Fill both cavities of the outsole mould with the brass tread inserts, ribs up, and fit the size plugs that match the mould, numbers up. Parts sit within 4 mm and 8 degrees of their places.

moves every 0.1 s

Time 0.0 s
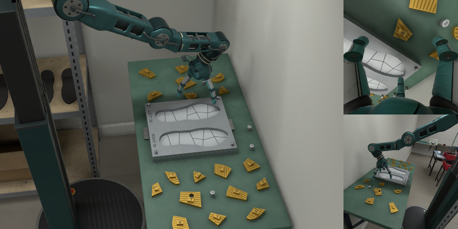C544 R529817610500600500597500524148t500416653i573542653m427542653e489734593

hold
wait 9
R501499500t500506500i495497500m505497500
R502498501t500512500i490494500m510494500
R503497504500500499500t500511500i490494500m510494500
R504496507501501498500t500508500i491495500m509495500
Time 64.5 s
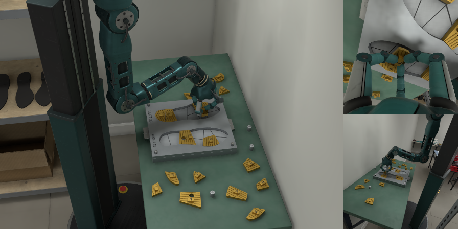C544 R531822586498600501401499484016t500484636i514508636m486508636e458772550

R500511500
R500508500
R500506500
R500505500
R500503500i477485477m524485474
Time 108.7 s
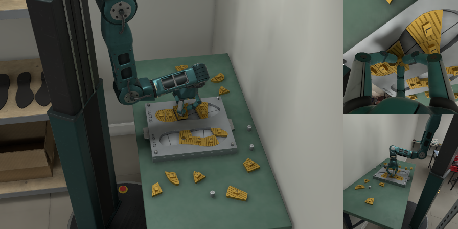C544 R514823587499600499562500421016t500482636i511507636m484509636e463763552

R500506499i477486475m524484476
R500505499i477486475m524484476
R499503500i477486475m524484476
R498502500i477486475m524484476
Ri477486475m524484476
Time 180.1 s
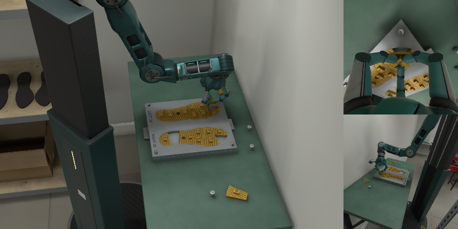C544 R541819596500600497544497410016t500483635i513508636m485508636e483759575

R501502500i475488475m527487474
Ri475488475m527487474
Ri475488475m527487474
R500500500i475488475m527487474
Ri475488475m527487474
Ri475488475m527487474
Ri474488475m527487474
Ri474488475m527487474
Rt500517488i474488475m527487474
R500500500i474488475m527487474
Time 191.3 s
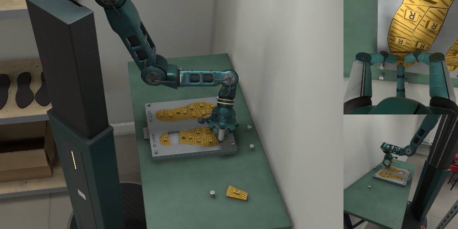C544 R547823552498600504516496599016t500483636i515509637m487508637e486758571

R500506500i472487471m526488475
R500505500i472487471m526488475
R500505500i472487471m526488475
R500504500i472487471m526488475
R500502500i472487471m526488475
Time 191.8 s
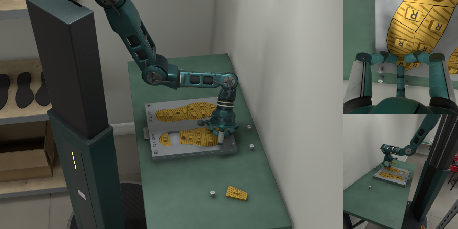C544 R547826552498600504516496599016t500483636i515509637m487508637e486757571

R500501500i472487471m526488475
Ri472487471m526488475
Ri472487471m526488475
Ri472487471m526488475
Ri472487471m526488475
Ri472487471m526488475
R500500500t500513491i477489479m521491482
R500501500500501500500t500504497i491496494m508496495
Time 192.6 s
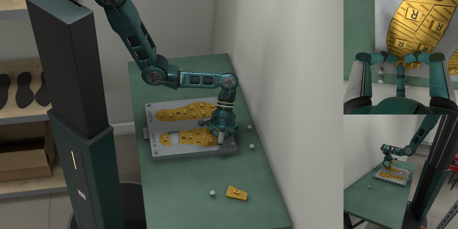C544 R547827552498600504516496599016t500483636i515509637m487508637e486757571

Rt500499500i500500501m500500501
Rt500498500i501501500m499501500
Rt500498500i502501500m498501500
R500500501t500498500i503501500m498501500
R500498501t500495500i505503500m494504500
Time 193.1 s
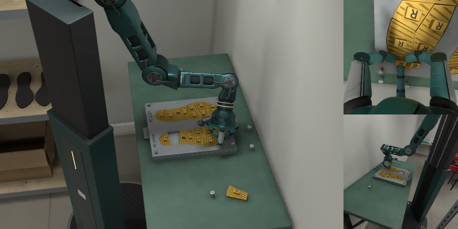C544 R548827553498600504517496599021t500480636i517510637m485509637e487757571

R499495500t500491500i507504499m491505499
R499492500t500493500
R500488498t500496501
R501485495500498500500m498501500
R503486484500494500500
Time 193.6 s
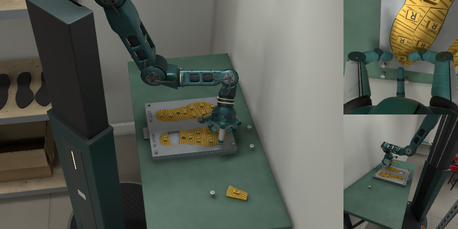C544 R548821551498600504514496599038t500472637i524514636m477513636e486758571

R505489472500490499500
R508494457500485499500
R510498445499480499500
R512500437498476498500
R512500434498474498500
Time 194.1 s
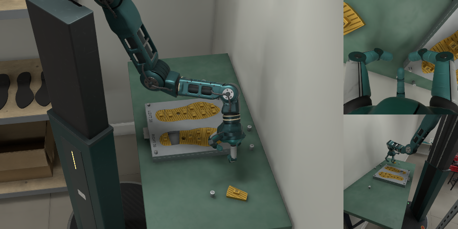C544 R552819524499600503480497598038t500472637i524514636m477514636e487757563

R511501437498474498500
R510503442498475498500
R509506451498478498500
R508507460498482498500
R506508469499486499500
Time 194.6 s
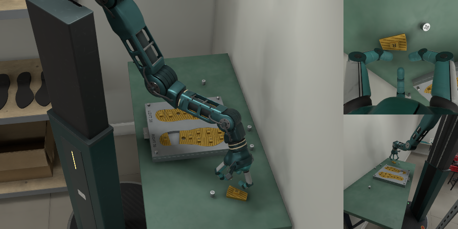C544 R556821497500600501444499583038t500472637i524514636m477514636e492751549

R504509477499489499500
R502510487499493499500
R501509494
R501506499
R500503500
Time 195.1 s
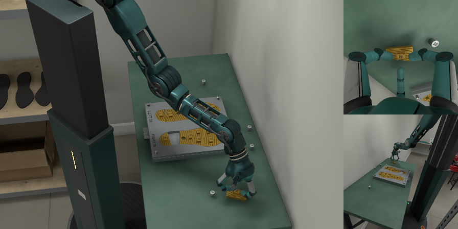C544 R557826492500600500437500578038t500472637i524514636m477514636e495747543

R500502500
R500502500
hold
hold
hold
R500506501t500506500i496498500m504498500
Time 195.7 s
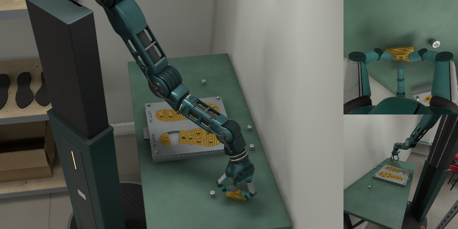C544 R557826492500600500437500578038t500472637i524514636m477514636e495747543

R499513501
R499514500t500505500i496498500m504498500
R500511499t500503500i496497500m504498500
R501506500t500503500i496498500m504498500
R500503500t500503500i496497500m504498500
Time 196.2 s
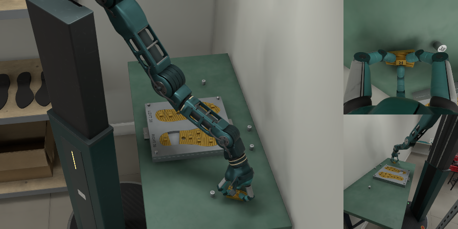C544 R557832492500600500437500578024t500480637i518510637m482510636e498745541

Rt500504500i496497500m504498500
Rt500499500i501500500m504498501
Rm504498500
Rm504497500
Rt500501499i499499499m501500499
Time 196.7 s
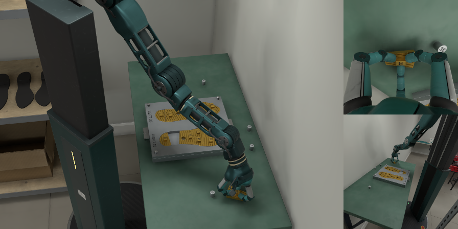C544 R557832492500600500437500578020t500480637i518510637m487507637e498745541

Rt500508496i491495494m508495494
Rt500511493i486492490m512493489
Rt500512492i485491489m514492488
R500499500t500513491i483490487m516491486
Ri482490486m518490485
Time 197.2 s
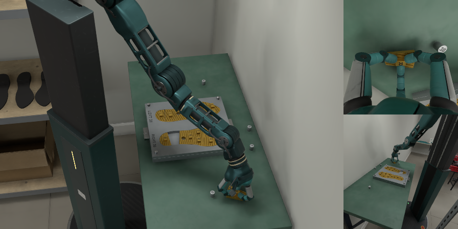C544 R557832492500600500437500578016t500482636i515509635m488507636e498745541

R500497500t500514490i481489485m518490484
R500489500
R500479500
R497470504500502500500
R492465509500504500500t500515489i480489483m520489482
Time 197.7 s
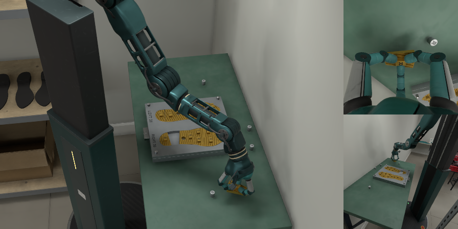C544 R556823493500600500438500579016t500482636i515509636m488507636e494748544

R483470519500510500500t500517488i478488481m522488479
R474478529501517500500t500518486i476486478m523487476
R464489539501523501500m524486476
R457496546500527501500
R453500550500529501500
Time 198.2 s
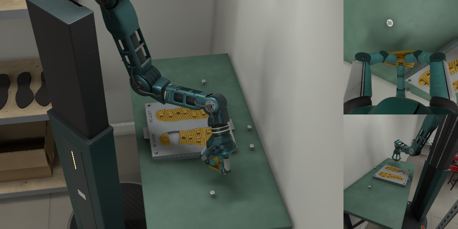C544 R539815512501600500471501596016t500482636i515509636m488507636e478759559

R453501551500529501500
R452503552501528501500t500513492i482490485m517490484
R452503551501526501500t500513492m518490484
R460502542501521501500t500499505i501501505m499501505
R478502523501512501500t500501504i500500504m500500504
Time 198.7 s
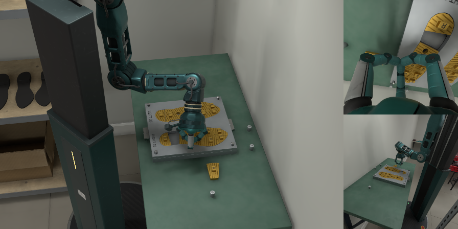C544 R518815537501600499515501599000t500490635i508505634m495503635e457763572

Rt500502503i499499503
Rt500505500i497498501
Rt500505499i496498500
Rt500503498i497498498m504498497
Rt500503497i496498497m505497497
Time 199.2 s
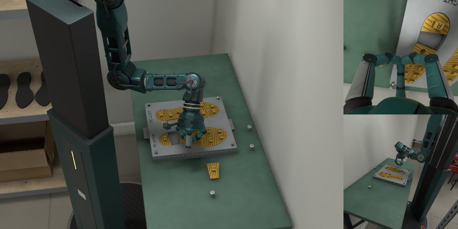C544 R517815537500600500516500599000t500492638i507504637m494503638e457763572

Rt500501498i499499498m503498498
R500499500t500492500i507504499m493504499
R500498500t500482500i516509500m483510500
R500497500t500480501i517510500m480511500
R500497500
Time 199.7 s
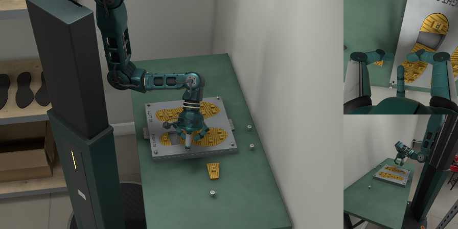C544 R517815537500600500516500599035t500473638i522513636m478513637e457763572

Rt500494500
R500498500t500498499
Rt500500498
Rt500500499
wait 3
R503499498500501500500t500502499i498499499m502499498
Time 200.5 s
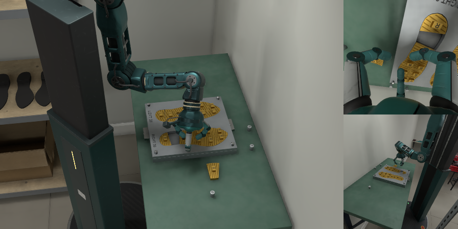C544 R517814537500600500516500599044t500469637i526515636m474515637e457763572

R507499494500503500500t500507497i492495496m509495495
R518500484500508500500t500502499i498499499m502499499
R529501475500513500500t500506498i492496497m508495497
R536504470500515500500t500499502i503501503m497501503
R536508470500514500500
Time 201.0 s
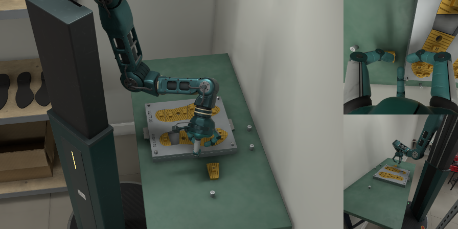C544 R528815528500600501532499595030t500475635i520511634m481511634e472761566

R530514474499512500500i504502502
R522518481499509500500
R512521490499505500500
R506520496
R502514499
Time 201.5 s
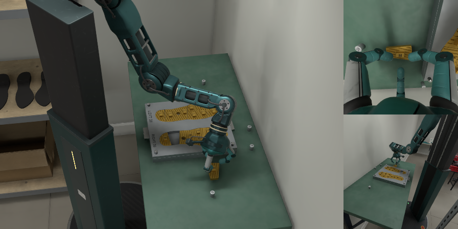C544 R538824518499600500545500589038t500473637i523513636m476514637e486756559

R501506499500500499500
hold
R499501500
hold
hold
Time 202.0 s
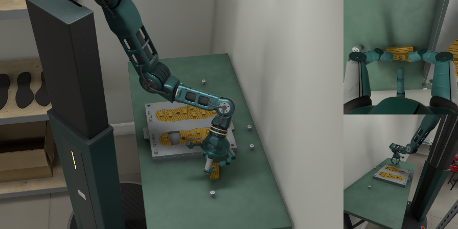C544 R538826518500600500545500589038t500473637i523513636m476514637e486756559

hold
R500507500t500506500i496498500m505497500
R499514500
R499514500t500505500i496498500m505497500
R500511500500501500500t500503500i496498500m505497500
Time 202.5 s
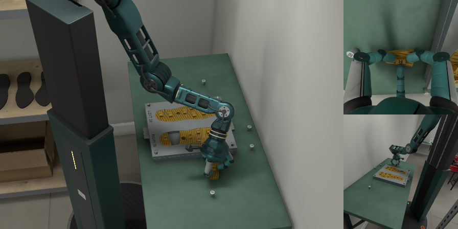C544 R538831518500600500545500589027t500479637i519511636m481511637e487756559

R500506500t500503500i496498500m505497500
R500503500500500500500t500503500i496498500m505497500
Rt500504499i496498500m505497499
Rt500499499i496498500m505497499
Rt500503497i495497496m505497496
Rt500511492i486492488m515492487
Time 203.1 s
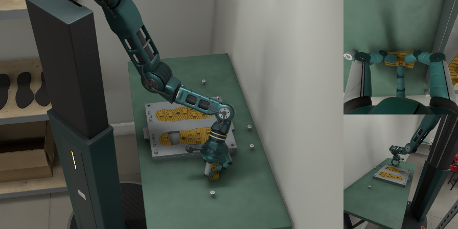C544 R538832518500600500545500589018t500481636i515509637m487508637e488756558

Rt500518487i478487479m522487478
R500499500t500519487i476486478m524486476
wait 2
Ri476486477
Rm524486475
R500498500
R500489500
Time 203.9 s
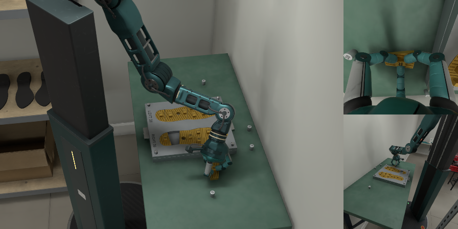C544 R538832518500600500545500589016t500483636i515508636m487507636e488756559

R499478501
R497469504
R492465508
R483471516
R472480526
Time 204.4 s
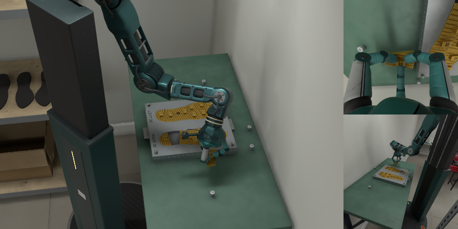C544 R533817523500600500546500589016t500483636i515508636m487507636e481759562

R462490536
R456496541500499500500
R455500542500498500500
R459500538501497501500
R466502532501497501500
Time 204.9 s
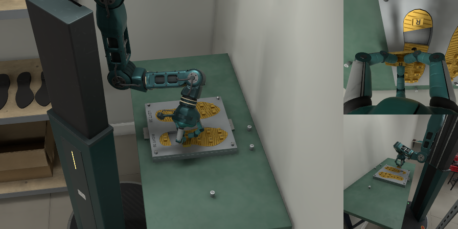C544 R512815545500600500543500591016t500483636i515508636m487507636e457763572

R472504527501497500500
R478506521501497500500
R484506516500497500500
R490506510500498500500
R495506505
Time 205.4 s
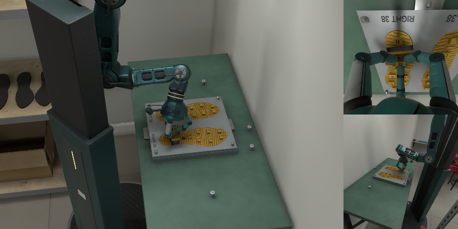C544 R503819554500600499538500592016t500483636i515508636m487507636e444763573

R498505501
R500503500
hold
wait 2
R500500500
hold
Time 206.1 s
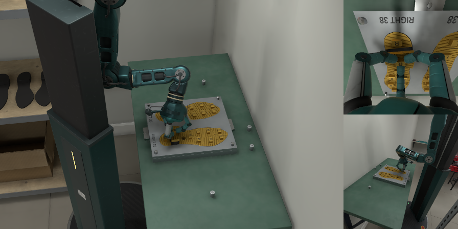C544 R503820554500600500538500592016t500483636i515508636m487507636e443763573

hold
hold
R500505501
R500511501
R500511500500499500500t500518488i476486476
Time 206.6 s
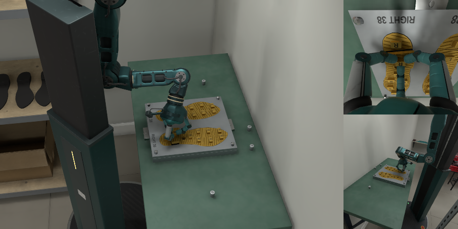C544 R503823554500600500538500592016t500483636i515508636m487507636e443763573

R500507500
R500505500
R500505500
R500504500
R500502500
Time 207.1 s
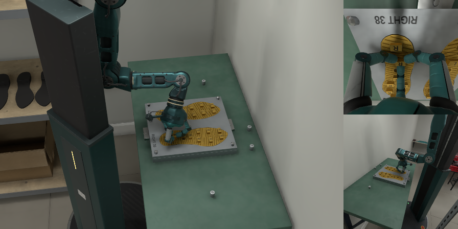C544 R503826554500600500538500593016t500483636i515508636m487507636e444763573

hold
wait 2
R500501500t500509494i486492489m514492489
Rt500500499i499500500m501500500
Rt500499500i501500500m499500500
Rt500498500i501501500m499501500
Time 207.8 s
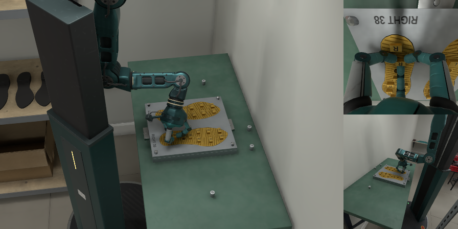C544 R503827554500600500538500593018t500481636i516509636m486508637e444763573

R500500500t500498500i502501500m498501500
R500499500t500497500i502501500m498501500
R500495500t500492500i508504499m490506499
R500492499i507504500
R501488498m493504500
R503484495
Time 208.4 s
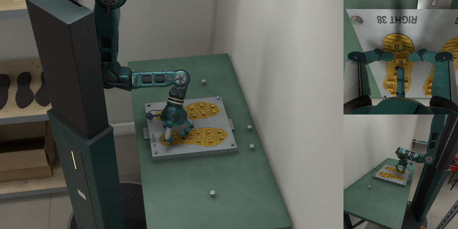C544 R503824553500600500538500593037t500473636i523513636m477513636e444763573

R510485484
R517489471500499500500
R525495456500496500500
R532498444500493500500
R536500437499489500500
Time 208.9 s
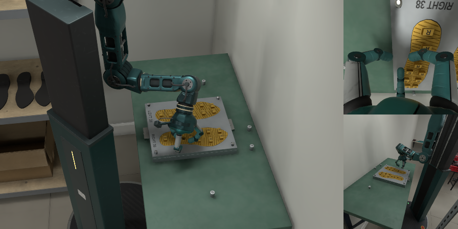C544 R512819536500600501533499595039t500472636i524514636m476514637e456763572

R537500435499486500500
R535500437499485500500
R533500441499485500500
R529502449499485499500
R525503458499487499500
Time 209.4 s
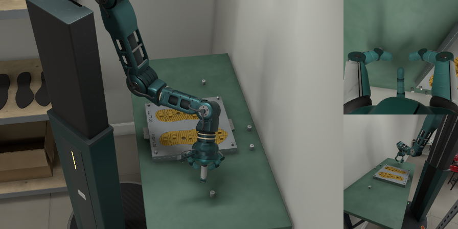C544 R529819503499600501507499600039t500472636i524514636m476514637e477759557

R519504468499490499500
R514505476499492499500
R508505487499495499500
R504505494
R502504498499499500500
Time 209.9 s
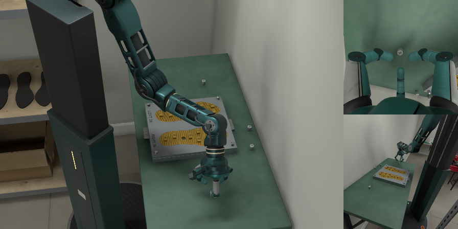C544 R536822491500600501495499600039t500472636i524514636m476514637e483755550

R501503500
hold
R500501501
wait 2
Rt500500501
Rt500494506i506503506m495503506
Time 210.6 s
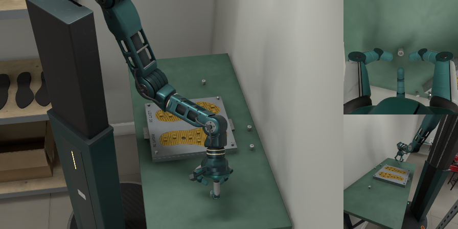C544 R536823491500600500494500600039t500472637i524514637m476514637e484755550

Rt500479514i521512515m480512515
Rt500460516i533519516m467519516
Rt500454509i537522509m462522509
Ri526515502m473515502
Rt500483498i517510498m483510498
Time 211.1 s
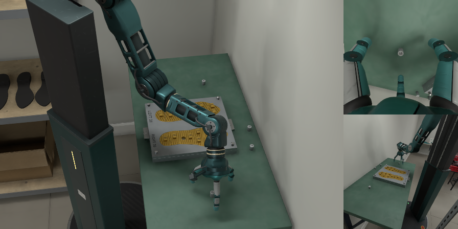C544 R536823491500600500494500600141t500419653i567539654m432539654e484755550

hold
hold
hold
Rt500507500i496497500m503498499
Rt500517504i485491504m514492504
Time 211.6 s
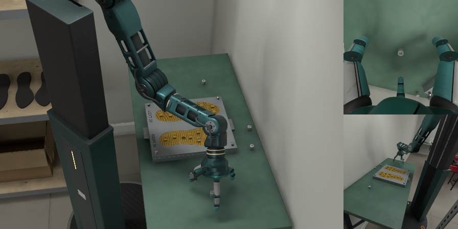C544 R536823491500600500494500600144t500420653i570540653m430541653e484755550

Rt500533507i478487506m522487506
Rt500533505i478487504m522487504
Rt500533501i478487501m522487502
Rt500523498i478487499m522487499
Rt500517496i478487497m522487497
